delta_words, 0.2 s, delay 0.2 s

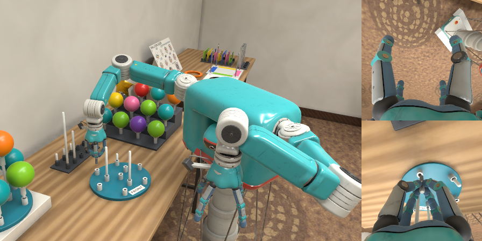R -303 753 1184, 0 100 0, 98 0 19, 5, tips 0 -9 123, 10 0 124, 0 9 123, -9 0 123. L 135 519 624, 0 100 0, -63 0 78, 126, tips 0 73 123, 73 0 123, 0 -73 123, -73 0 123. Base. Camera 1602, 3 43 90, 100 -7 0

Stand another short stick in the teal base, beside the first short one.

R right 3 down 12 near 8 tipaway 0 close 5t500509495i486500492m500489494r512500493 L right 0 B500500500
